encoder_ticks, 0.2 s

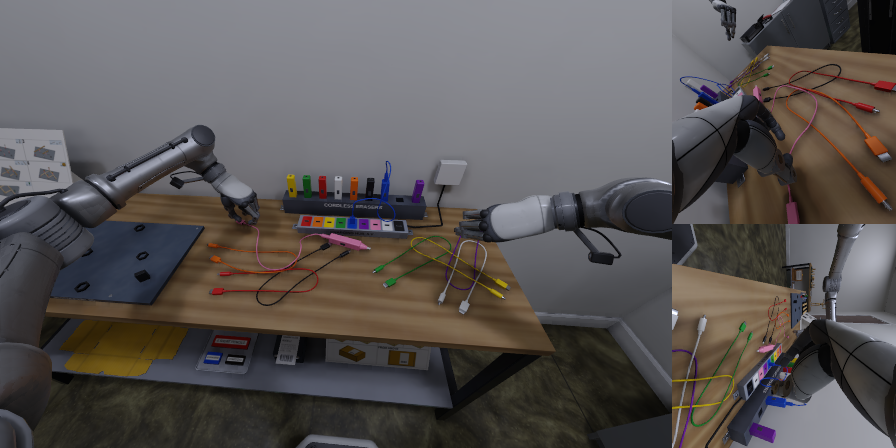R joints 46 94 -46 133 118 -28 -89, 548 -256 188, 70 25 -67, -34 94 0, 14, tips 15 29 134, 16 72 135, 6 47 80, -11 44 72. L joints 60 57 -49 75 114 -86 -77, 664 318 65, 0 0 -100, 24 97 0, 13, tips 16 -30 122, 18 -72 124, 7 -47 80, -11 -43 71. Torso joints 652. Base. Head 4 42. Camera 138 5 557, 74 6 -67, 7 -100 0
2575,3122,1528,3567,3392,1725,1034,14,15,29,134,16,72,135,6,47,80,-11,44,72,2727,2697,1494,2906,3344,1064,1170,13,16,-30,122,18,-72,124,7,-47,80,-11,-43,71,652,0,0,2048,2096,2528

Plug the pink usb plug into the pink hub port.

2643,3071,1445,3615,3183,1755,1238,15,15,29,134,16,73,135,6,47,80,-11,44,72,2746,2713,1483,2878,3353,1094,1215,13,17,-30,122,17,-71,124,7,-47,80,-11,-43,71,651,0,0,2048,2096,2528
